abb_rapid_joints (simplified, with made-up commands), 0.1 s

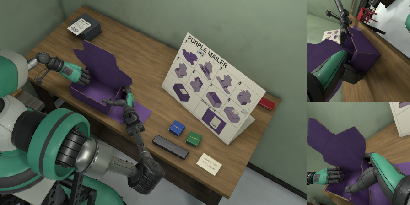R joints 20 47 -61 87 31 22 97, 457 -84 868, 14 98 -16, 99 -14 -2, 96, tips 26 -10 122, 21 110 121, 4 108 123, -12 115 117, -27 102 104. L joints 17 27 -27 91 68 -59 -96, 482 94 838, 49 -13 -86, 19 98 -4, 23, tips 16 -30 123, 21 -67 125, 4 -69 125, -12 -64 121, -27 -66 109. Torso joints 347. Base. Camera -241 -602 2103, 50 22 -84, 41 -91 0
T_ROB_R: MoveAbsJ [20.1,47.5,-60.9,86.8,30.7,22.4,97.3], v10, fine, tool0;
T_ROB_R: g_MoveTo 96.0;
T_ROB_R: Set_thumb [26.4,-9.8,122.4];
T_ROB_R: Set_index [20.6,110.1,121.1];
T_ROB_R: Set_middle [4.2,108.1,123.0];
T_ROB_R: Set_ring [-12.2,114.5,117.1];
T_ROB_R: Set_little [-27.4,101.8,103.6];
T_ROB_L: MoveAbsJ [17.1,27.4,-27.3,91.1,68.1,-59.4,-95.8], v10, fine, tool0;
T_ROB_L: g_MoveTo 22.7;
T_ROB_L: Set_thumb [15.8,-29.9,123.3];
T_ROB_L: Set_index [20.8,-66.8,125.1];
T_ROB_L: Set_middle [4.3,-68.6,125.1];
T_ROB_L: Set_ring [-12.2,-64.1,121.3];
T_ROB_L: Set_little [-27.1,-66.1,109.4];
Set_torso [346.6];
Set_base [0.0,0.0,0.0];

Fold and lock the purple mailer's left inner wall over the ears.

T_ROB_R: MoveAbsJ [19.5,46.8,-60.5,86.0,30.6,23.0,96.3], v40, fine, tool0;
T_ROB_R: g_MoveTo 89.2;
T_ROB_R: Set_thumb [15.4,-4.6,123.6];
T_ROB_R: Set_index [20.5,106.8,122.4];
T_ROB_R: Set_middle [4.2,108.7,123.3];
T_ROB_R: Set_little [-28.0,103.7,102.0];
T_ROB_L: MoveAbsJ [16.8,27.5,-27.2,90.8,68.0,-58.9,-95.9], v30, fine, tool0;
T_ROB_L: g_MoveTo 17.5;
T_ROB_L: Set_thumb [15.8,-32.0,122.3];
T_ROB_L: Set_index [20.8,-63.8,124.1];
T_ROB_L: Set_middle [4.3,-67.3,124.1];
T_ROB_L: Set_ring [-12.2,-63.9,121.3];
T_ROB_L: Set_little [-27.0,-65.7,109.4];
